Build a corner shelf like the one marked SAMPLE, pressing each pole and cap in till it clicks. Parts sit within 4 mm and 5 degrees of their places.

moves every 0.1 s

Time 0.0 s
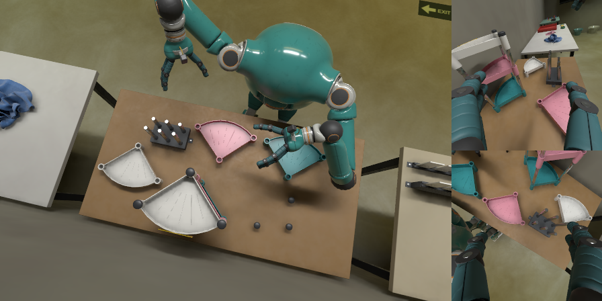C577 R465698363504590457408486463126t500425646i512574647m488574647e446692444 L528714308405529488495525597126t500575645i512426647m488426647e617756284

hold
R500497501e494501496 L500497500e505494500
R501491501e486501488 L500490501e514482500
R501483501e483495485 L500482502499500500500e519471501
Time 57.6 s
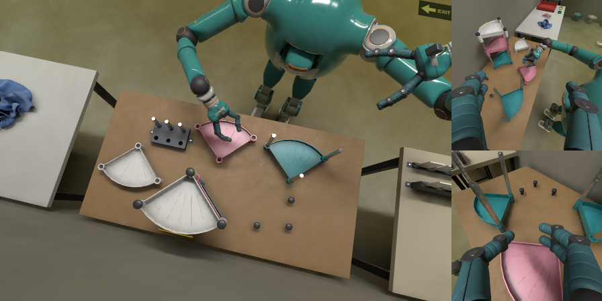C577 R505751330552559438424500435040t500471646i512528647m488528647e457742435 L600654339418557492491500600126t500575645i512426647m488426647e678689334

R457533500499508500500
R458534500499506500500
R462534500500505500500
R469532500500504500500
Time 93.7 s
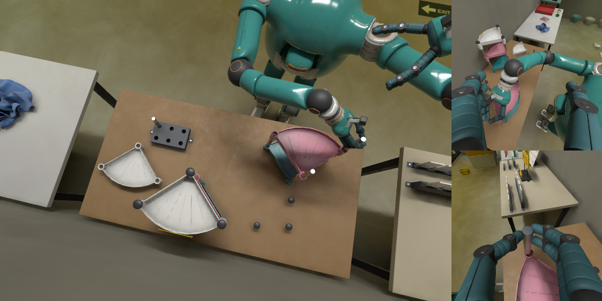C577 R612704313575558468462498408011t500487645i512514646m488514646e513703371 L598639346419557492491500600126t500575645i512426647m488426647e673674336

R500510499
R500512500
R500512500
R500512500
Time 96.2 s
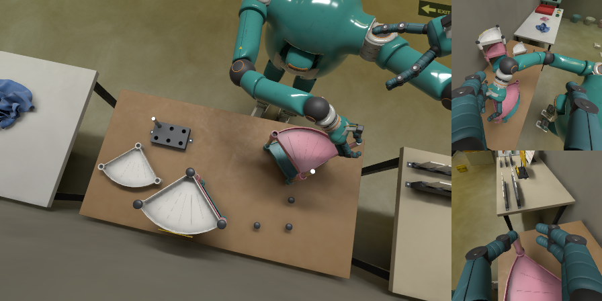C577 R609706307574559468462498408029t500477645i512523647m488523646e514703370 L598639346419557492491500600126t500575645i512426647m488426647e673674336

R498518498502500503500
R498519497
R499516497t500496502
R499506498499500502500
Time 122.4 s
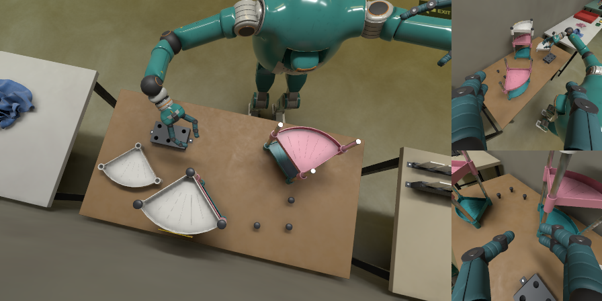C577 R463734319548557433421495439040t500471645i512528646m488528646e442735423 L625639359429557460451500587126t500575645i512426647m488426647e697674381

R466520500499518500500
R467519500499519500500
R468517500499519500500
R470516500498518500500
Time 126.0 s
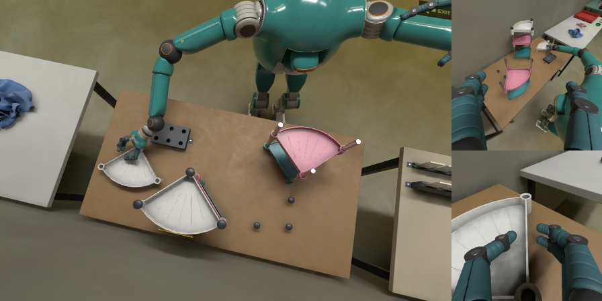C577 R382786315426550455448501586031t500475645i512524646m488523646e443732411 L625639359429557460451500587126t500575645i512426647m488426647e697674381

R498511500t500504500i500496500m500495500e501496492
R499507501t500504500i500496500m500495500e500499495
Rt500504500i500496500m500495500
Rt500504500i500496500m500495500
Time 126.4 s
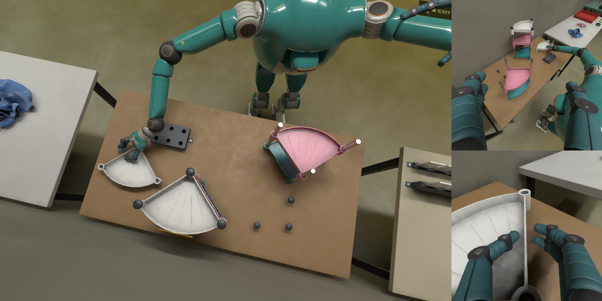C577 R382789315426551455449502586021t500480645i512519646m488517646e443731409 L625639359429557460451500587126t500575645i512426647m488426647e697674381

Rt500504500i500496500m500495500
Rt500504500i500496500m500495500
Rt500504500i500496500m500495500
Rt500504500i500496500m500495500
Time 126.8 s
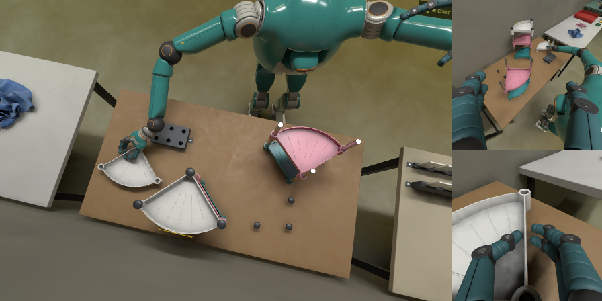C577 R382789315426551455449501586012t500485645i512515646m488512647e443731409 L625639359429557460451500587126t500575645i512426647m488426647e697674381

Rt500504500i500496500m500495500
Rt500504500i500496500m500495500
R500499500t500504500i500496500m500495500
R500492500t500504500i500495500m500496500
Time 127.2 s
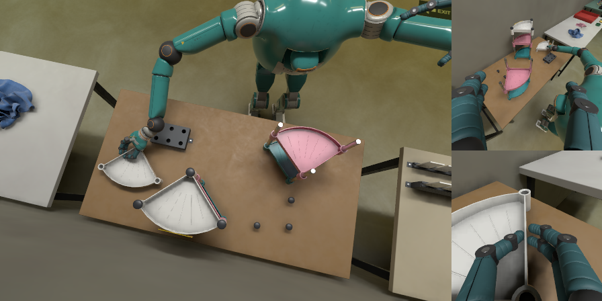C577 R382788315426551455449502586003t500489645i512510646m488507647e443731409 L625639359429557460451500587126t500575645i512426647m488426647e697674381

R500483500t500499500i500495500m500499500
R500475499t500499500i500495500
R500472500t500508497i500496498m500493497
R500476500t500525487i500485492m500481491
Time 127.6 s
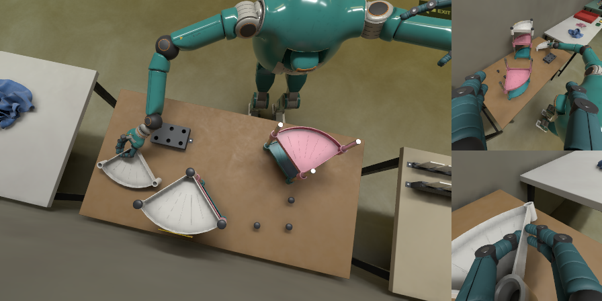C577 R382778315426551455449501586001t500488646i512504646m488507647e441724410 L625639359429557460451500587126t500575645i512426647m488426647e697674381

R500484500t500538474i500476484m500470482
R500492499t500539471i500475484m500466478
R500497499499500500500i500475484m500466478
hold
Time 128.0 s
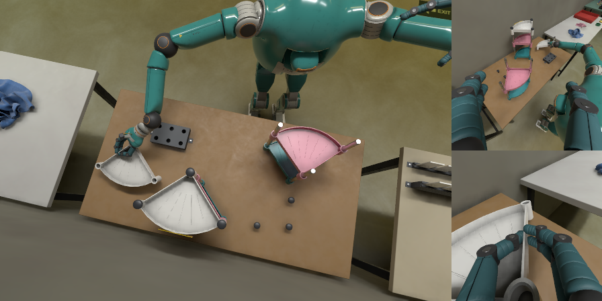C577 R382775315426550455449502586000t500491644i512503644m488506647e440722411 L625639359429557460451500587126t500575645i512426647m488426647e697674381

hold
hold
hold
hold
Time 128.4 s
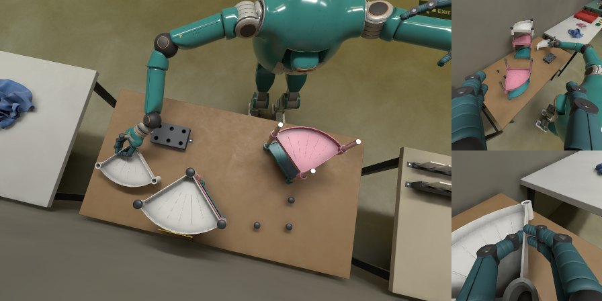C577 R382775315426550455449502586000t500491644i512503644m488506647e440722411 L625639359429557460451500587126t500575645i512426647m488426647e697674381

R501491499500500499500
R501481497500499497500
R502468492500497495500
R504461489501495494500
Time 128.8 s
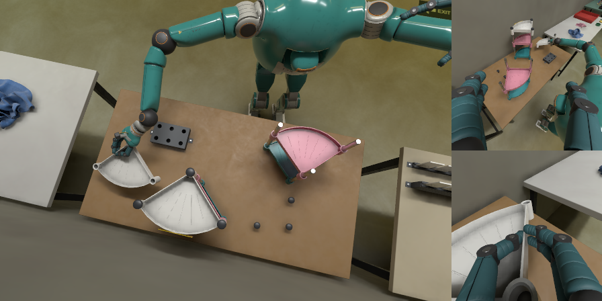C577 R383765312430554453446503584000t500491644i512503644m488506647e440716411 L625639359429557460451500587126t500575645i512426647m488426647e697674381

R506453486501494492500
R508449484501493491500
R510447485501492491500
R511447486501490491500
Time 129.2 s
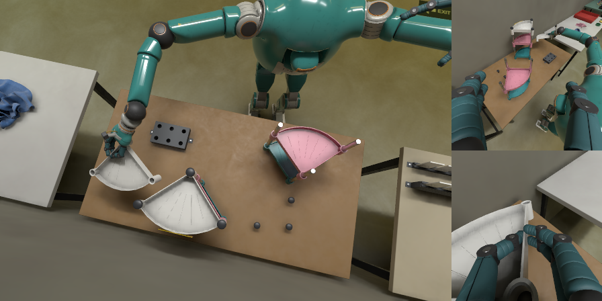C577 R387744306444564447437509577000t500491644i512503644m488506647e440705409 L625639359429557460451500587126t500575645i512426647m488426647e697674381

R512447488501488491500
R515449490500486491500
R517449492500485491500
R518449495500484492500
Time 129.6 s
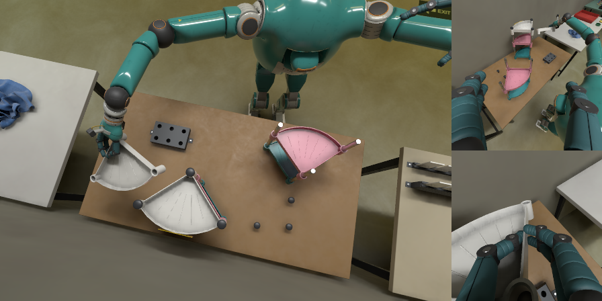C577 R395721302465570438424517562000t500491644i512503644m488506647e442699407 L625639359429557460451500587126t500575645i512426647m488426647e697674381

R521451498498483493500
R522453501497483495500
R523454504497483495500
R525455506497482495500
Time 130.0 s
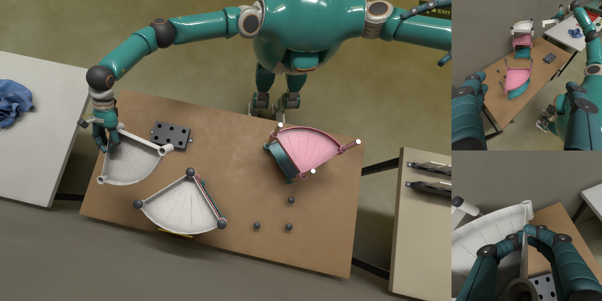C577 R405701303489570429412526540000t500491644i512503644m488506647e443695404 L625639359429557460451500587126t500575645i512426647m488426647e697674381

R528457508496482496500
R529459509495482497500
R530461511494482498500
R533463512493483499500
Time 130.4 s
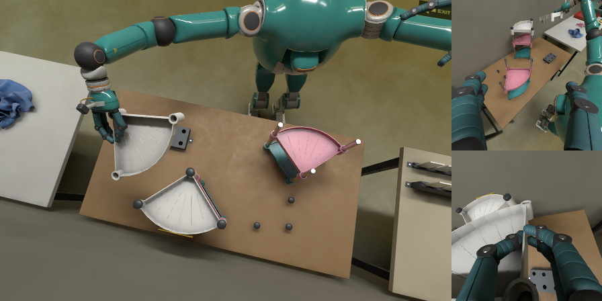C577 R419683308511564424406531512000t500491644i512503644m488506647e444690403 L625639359429557460451500587126t500575645i512426647m488426647e697674381

R536465513494483499500
R538468513494483498500t500536473m500466477
R540472511493483499500
R540477510493485500500
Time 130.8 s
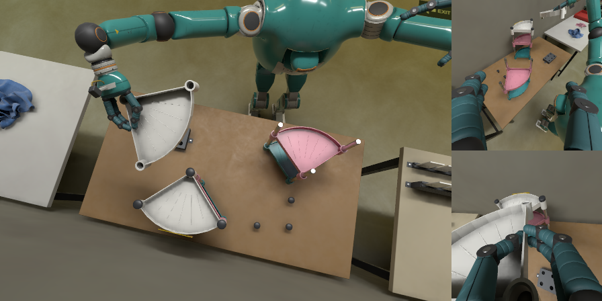C577 R436669313531556423406531485000t500491644i512503644m488506647e444688406 L625639359429557460451500587126t500575645i512426647m488426647e697674381

R539484508494487500500e497502507
R539491505494489500500e496506507
R539498501494490500500e496512506
R540506499494489500500
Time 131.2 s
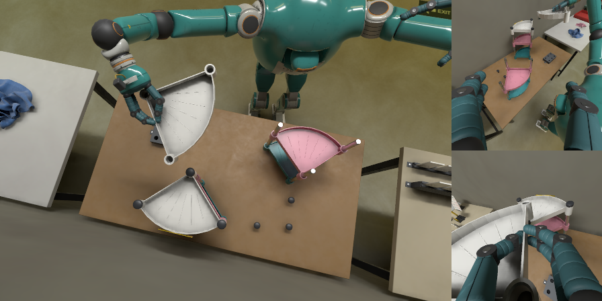C577 R453666315543550424410527467000t500491644i512503644m488506647e442690409 L625640359429558460451500587126t500575645i512426647m488426647e697674381

R541511496494489500500
R541517493494489500500
R542524489494490500500
R541528487494490500500
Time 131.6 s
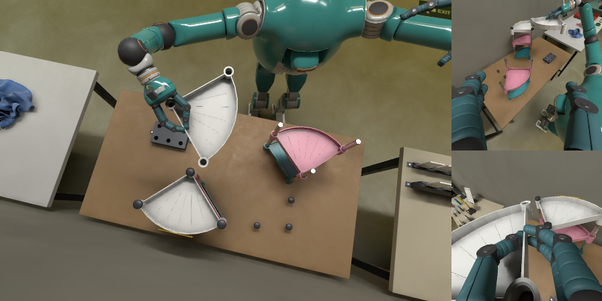C577 R472675312554543427416523451000t500491644i512503644m488506647e441702407 L625639359429557460451500587126t500575645i512426647m488426647e697674381

R534528488496491500500
R526525489497494500500
R518518492498496500500
R511512495499497500500
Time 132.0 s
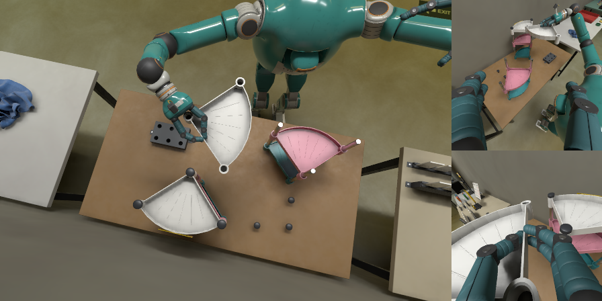C577 R482684308559540430420520443000t500491644i512503644m488506647e442711403 L625639359429557460451500587126t500575645i512426647m488426647e697674381

R505506498
hold
R500499500
hold
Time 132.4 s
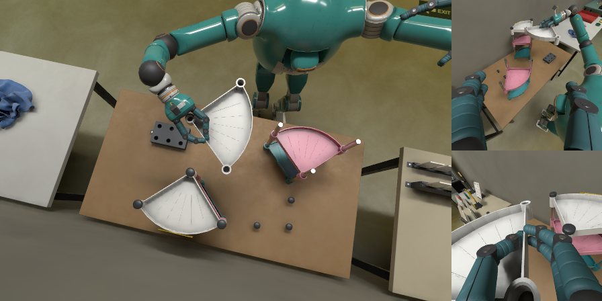C577 R483685308560540431421519443000t500491644i512503644m488506647e442713403 L625639359429557460451500587126t500575645i512426647m488426647e697674381

hold
hold
hold
B500499504
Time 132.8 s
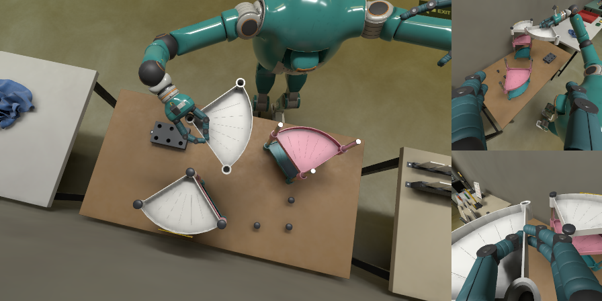C577 R483685307560540431421519442000t500491644i512503644m488506647e442712403 L625639359429557460451500587126t500575645i512426647m488426647e697674381

B501494515
B502488531
B502482546
B503478558
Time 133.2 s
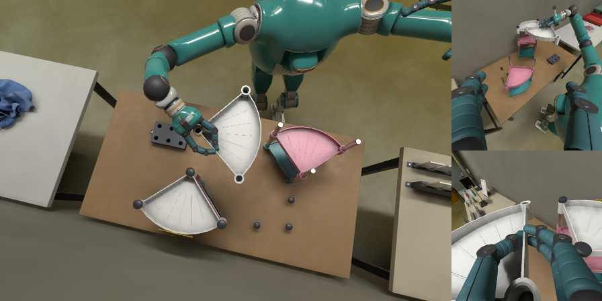C577 R492685297567540438427519434000t500491644i512503644m488506647e441712390 L628639364433557452442500581126t500575645i512426647m488426647e697674391

B504475565
B504474569
Rt500536474i500476485m500465476 B504475568
B504477562
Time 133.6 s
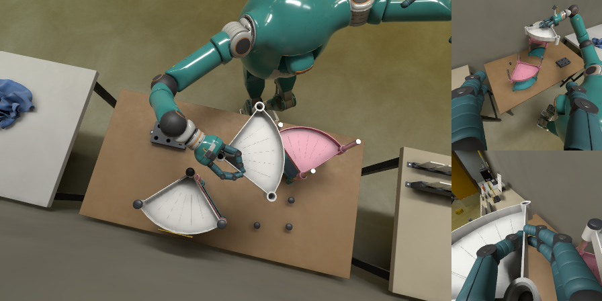C577 R512685280578540453442520421000t500491644i512503644m488506647e443712361 L631639373445557440426500568126t500575645i512426647m488426647e694674414

B503480552
B502485539
B501491524
hold
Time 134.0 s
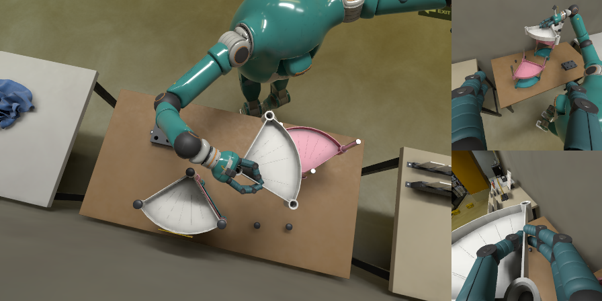C577 R524685273583540461451520415000t500491644i512503644m488506647e448712344 L632639378451558434420500560126t500575645i512426647m488426647e690674427

hold
hold
hold
hold
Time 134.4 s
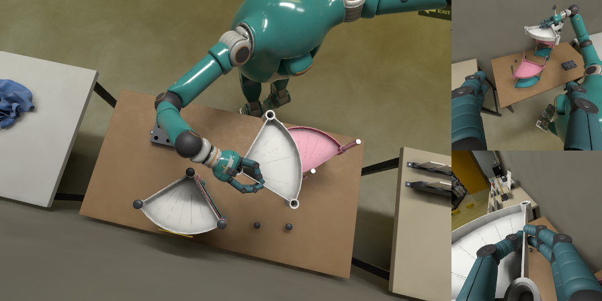C577 R524685274583540461450519415000t500491644i512503644m488506647e448712344 L633639378451557434420500560126t500575645i512426647m488426647e690674427

R503492501500499500500
R508484503500498499500
R517479506500497499500
R525479508501495499500
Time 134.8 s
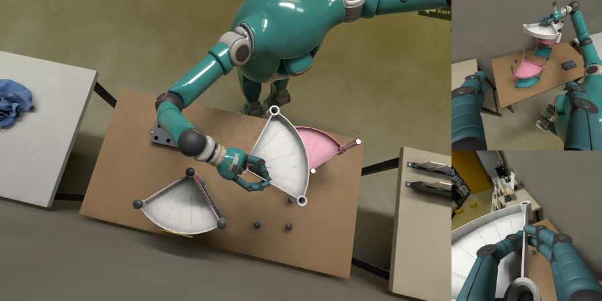C577 R529678276584540464454519413000t500491644i512503644m488506647e450709342 L633639378451557434420500560126t500575645i512426647m488426647e690674427

R531481510500493499500
R535486511500491498500
R539491512500489498500
R540495512500487498500
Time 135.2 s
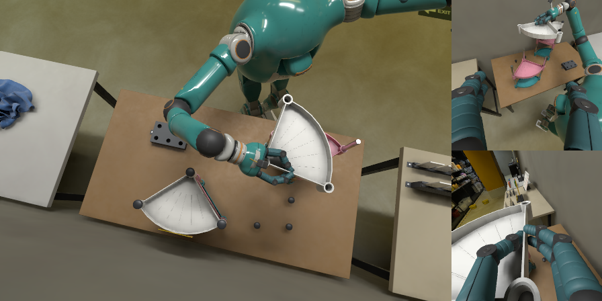C577 R545673281590538477468520408000t500491644i512503644m488506647e458705334 L633639378451558434420500560126t500575645i512426647m488426647e690674427

R538499511499486498500
R535501510499485497500
R533502509500484497500
R532504509500483497500
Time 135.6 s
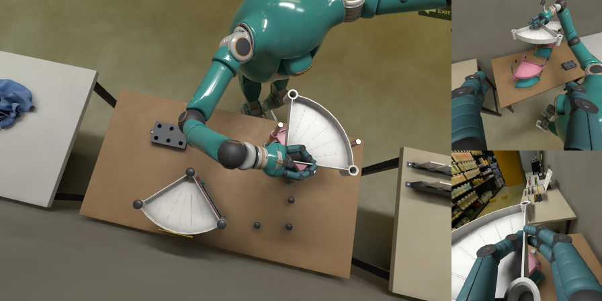C577 R560673286594535498491519402000t500491644i512503644m488506647e470708326 L632639378451558434420500560126t500575645i512426647m488426647e690674427

R531506508499483497500
R530508508500482497500
R529509508500482497500
R528510507499482498500
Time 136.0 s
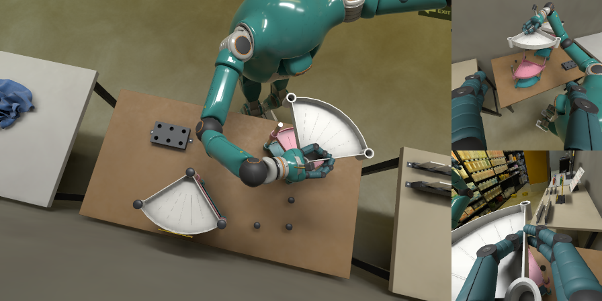C577 R573677291592531524519518403000t500491644i512503644m488506647e485711320 L633639378451558434420500560126t500575645i512426647m488426647e690674427

R527512507499482498500
R526515507500482498500
R524518507500483498500
R521520506499485498500
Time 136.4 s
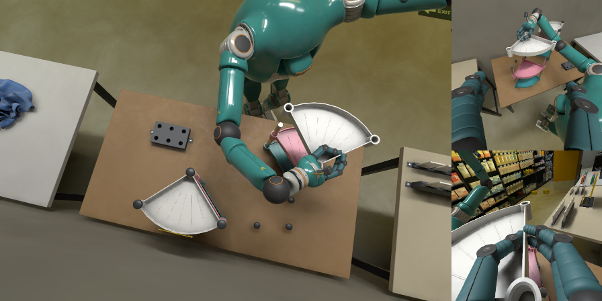C577 R584683294583529547544516412000t500491644i512503644m488506647e501712317 L633639378451558434420500560126t500575645i512426647m488426647e690674427

R516522505499487498500
R512522504500490499500
R506519501500495500500
R501515500500498500500m500465475
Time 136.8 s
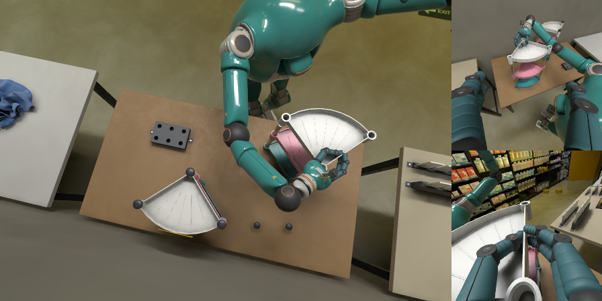C577 R588692296577528557555514418000t500491644i512503644m488506647e509715317 L633639378451557434420500560126t500575645i512426647m488426647e690674427

R499508500
R500502500
hold
hold
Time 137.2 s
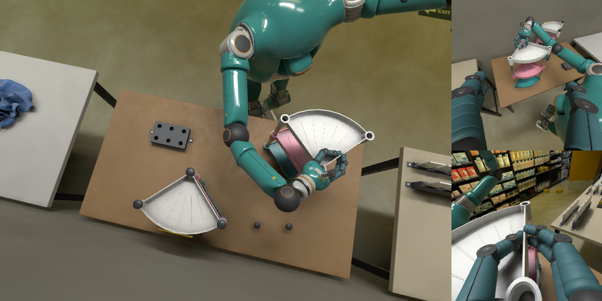C577 R588694296577528557556514418000t500491644i512503644m488506647e508716317 L633639378451557434420500560126t500575645i512426647m488426647e690674427

hold
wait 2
R499504501500501500500
R499509502500501499500
R499511501500501499500
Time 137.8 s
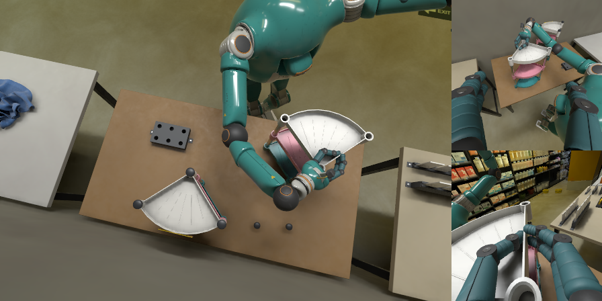C577 R588696296578527556555514418000t500491644i512503644m488506647e507718317 L633639378451557434420500560126t500575645i512426647m488426647e690674427

R500510501500500499500
R500509500
R500508500500500500500
R500507500
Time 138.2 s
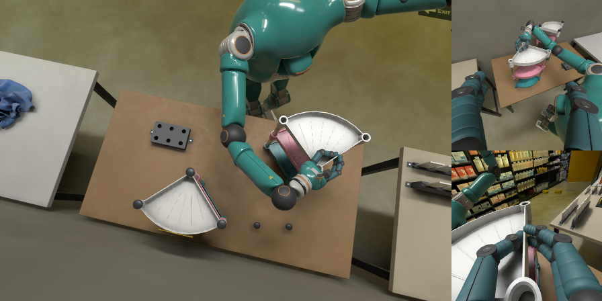C577 R588700296578527556555513417000t500491644i512503644m488506647e506722318 L633639378451557434420500560126t500575645i512426647m488426647e690674427

R499509500
R500510501
R500511501
R500510500
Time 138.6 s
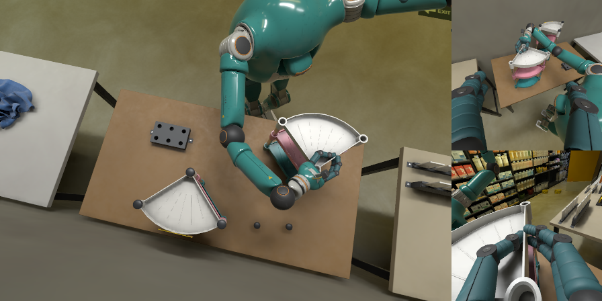C577 R588704296578527556555513417000t500491644i512503644m488506647e505724318 L633639378451557434420500560126t500575645i512426647m488426647e690674427

R500507499501500501500
R500504499
R500504500
hold
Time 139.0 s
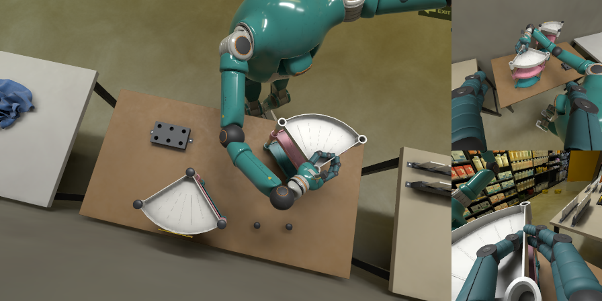C577 R588705296578526556555513417000t500491644i512503644m488506647e505725318 L633639378451557434420500560126t500575645i512426647m488426647e690674427

hold
hold
R500503500499500501500t500528482i500481489m500472482
R500502500499500500500t500510495i500493497m500490495
R500501500t500499500i500501500m500501500
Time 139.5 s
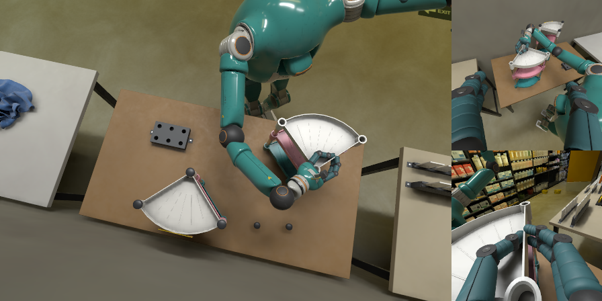C577 R588705296579526556555512417000t500490645i512503644m488506647e505725318 L633640378451557434420500560126t500575645i512426647m488426647e690674427

R499500500t500498500i500502500m500502500
R496494498t500497500i500503500m500503500
R492486495t500497500i500503500m500503500
R488479492500503501500t500487500i500514501m500515499
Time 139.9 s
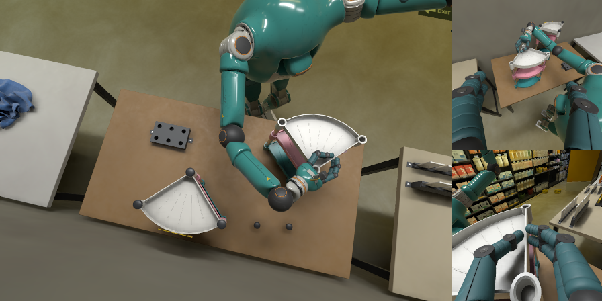C577 R585701294579527556554512417005t500486645i512507645m488510647e505723318 L633639378451557434420500560126t500575645i512426647m488426647e690674427

R484477490499507502500t500480501i500523502m500522500
R480480488498511503500t500478501i500526502m500524500
R478486487498513504500t500486500i500519501m500517500
R476492485497514505500i500511500
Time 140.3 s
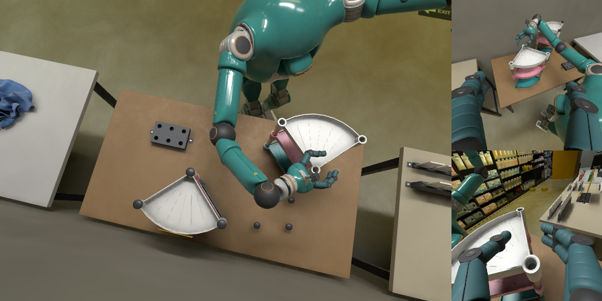C577 R577694289585533541539512409052t500465646i512532647m488534647e497718318 L633639378451557434420500560126t500575645i512426647m488426647e690674427

R475495484497515505500
R475499484497517505500t500499500
R475504484496517505500
R476507485496517505500
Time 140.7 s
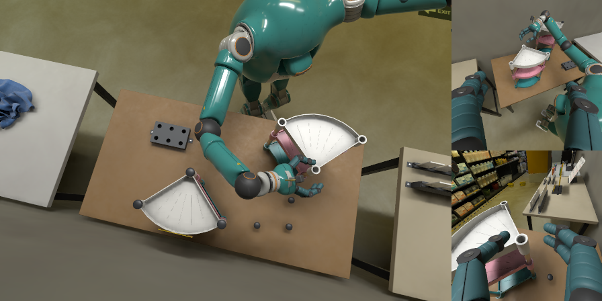C577 R566694281590541516514509401055t500463646i512535647m488536647e483716321 L633639378451557434420500560126t500575645i512426647m488426647e690674427

R477509485497517506500
R478513486497517506500
R479516486497517505500
R481519487496518505500
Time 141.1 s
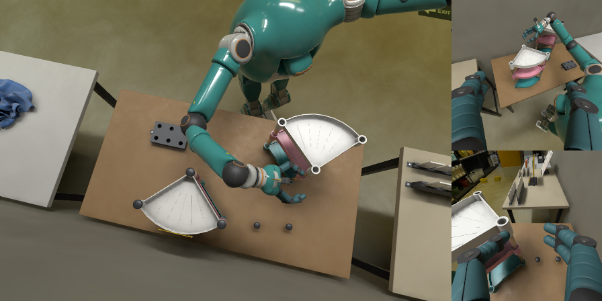C577 R557700274587548490487504401056t500463646i512535647m488536647e471717326 L633639378451557434420500560126t500575645i512426647m488426647e690674427

R483522487496518506500
R485526487497517506500
R487529488497517505500
R488533488496517505500
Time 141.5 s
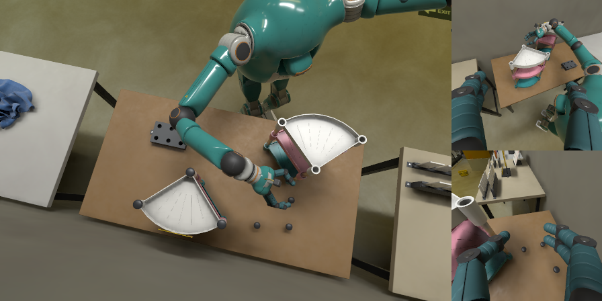C577 R551712267577554465461497408056t500463646i512535647m488536647e460718333 L633639378451557434420500560126t500575645i512426647m488426647e690674427

R489536488496517506500
R490540487497517506500
R490544486497517505500e493511508
R489548485497516505500e497517506
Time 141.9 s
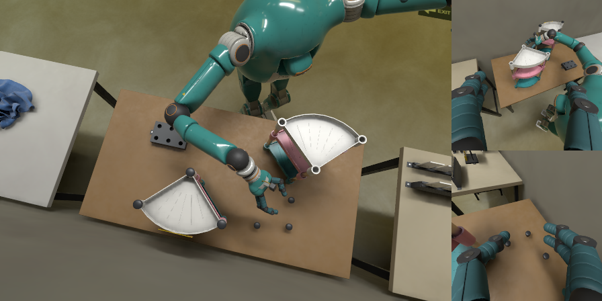C577 R546730261561557444439489422056t500463646i512535647m488536647e455720338 L633639378451557434420500560126t500575645i512426647m488426647e690674427

R489549484497514505500
R489550483497512504500
R488549482498511504500
R487549482498509503500
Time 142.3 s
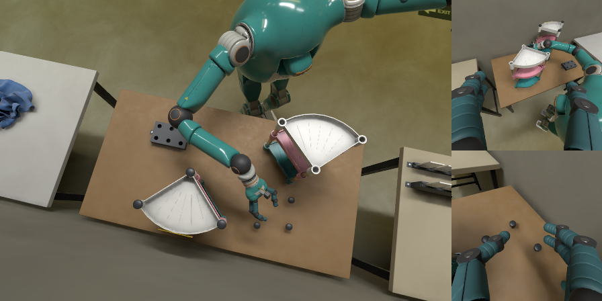C577 R541751252546557433427482434056t500463646i512535647m488536647e456729339 L633639378451557434420500560126t500575645i512426647m488426647e690674427

R487549481498507502500
R487549482499505502500
R488547483499504502500
R489541485499503501500
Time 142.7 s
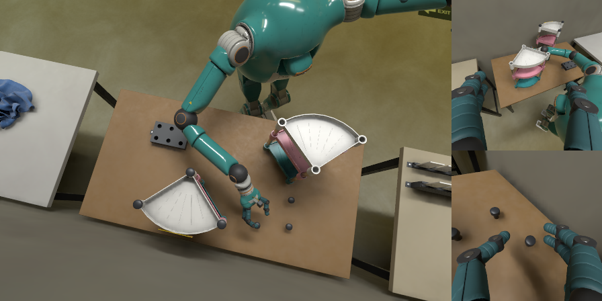C577 R535772244540557429423479440056t500463646i512535647m488536647e460740341 L633639378451557434420500560126t500575645i512426647m488426647e690674427

R491535488500503501500
R494524493
R498515497
R499508499
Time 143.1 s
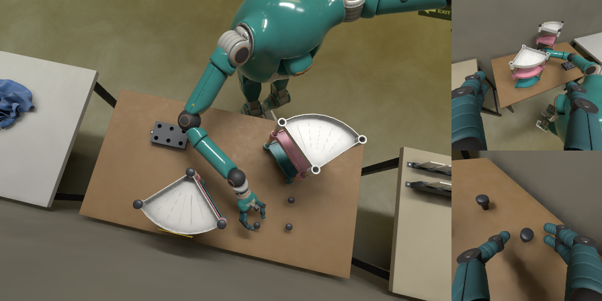C577 R533782241538558428422479442056t500463646i512535647m488536647e462745341 L633639378451557434420500560126t500575645i512426647m488426647e690674427

hold
hold
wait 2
R502507495t500508500i500492500m500492500
R504514491499500500500t500512500i500488500m500488500
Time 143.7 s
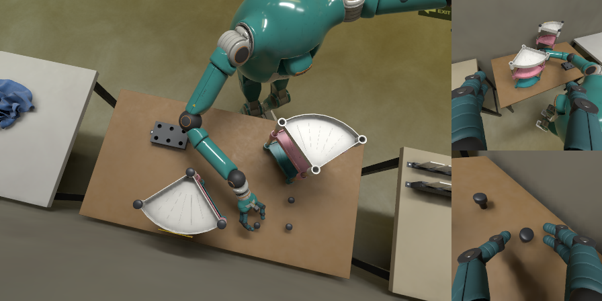C577 R534784240538558428422479442049t500467646i512533647m488533647e463746341 L632639378451557434420500560126t500575645i512426647m488426647e690674427

R504515492t500512500i500488500m500488500
R503511494t500511500i500489500m500488500
R502505497t500505499i500497499m500496499
R500501499t500503500i500497500m500497500
